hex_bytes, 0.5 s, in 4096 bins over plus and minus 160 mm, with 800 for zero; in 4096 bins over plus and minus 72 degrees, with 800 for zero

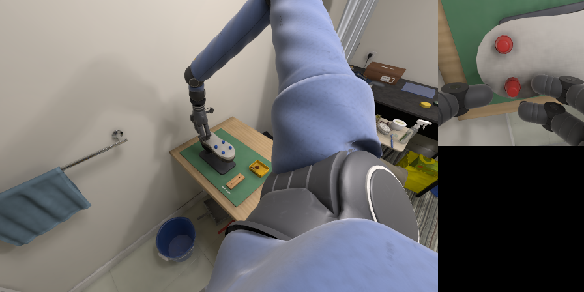R -102 685 785, 0 100 0, 47 0 -88, 32, tips 0 -30 160, 15 30 162, -15 18 158. Base. Head -50 44. Camera 847, 0 70 72, 100 0 0

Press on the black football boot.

7F98087FA8008008007518007598C48008F88AA8009078E5800800800800800
